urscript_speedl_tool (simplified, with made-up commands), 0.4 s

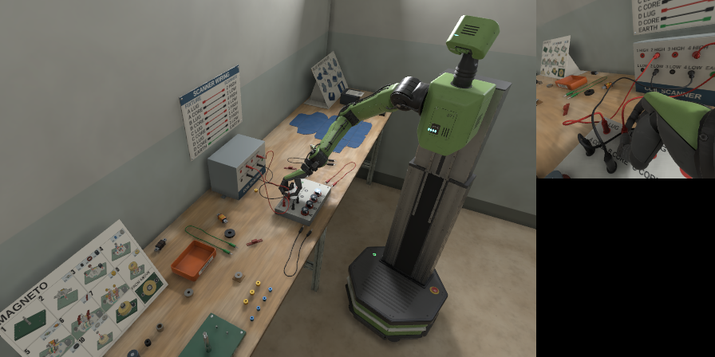R 79 1008 1180, -17 78 -61, -96 -1 26, 1, tips 18 35 107, 18 57 108, 6 45 63, -10 43 55. Base. Camera 1059, -1 61 79, 100 1 0

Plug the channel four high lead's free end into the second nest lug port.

speedl(in_tool([0.001, -0.001, 0.001, 0.00, 0.02, 0.03]), a=5)
rq_move(255)
set_thumb([0.000, 0.005, -0.006])
set_index([0.000, -0.005, -0.007])
set_middle([0.000, 0.000, 0.000])
set_ring([0.000, 0.000, 0.000])
set_base([0.000, 0.000, 0.000])
